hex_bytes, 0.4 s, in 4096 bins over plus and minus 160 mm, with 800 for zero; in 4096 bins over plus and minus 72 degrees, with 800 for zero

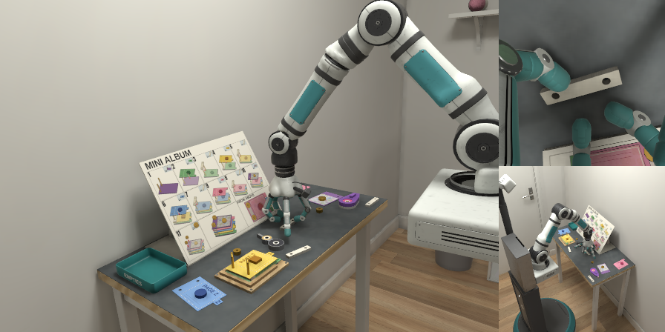R 80 521 1115, 0 100 0, -93 0 38, 42, tips 0 -29 133, 113 -37 129, 17 23 133, -17 23 133, -112 -36 129. Base. Camera 1339, -2 29 96, 100 7 0

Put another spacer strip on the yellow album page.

80A8038CD800800800C6780082E7F07D78178217F07E37F18107E37F181D80A81F800800800
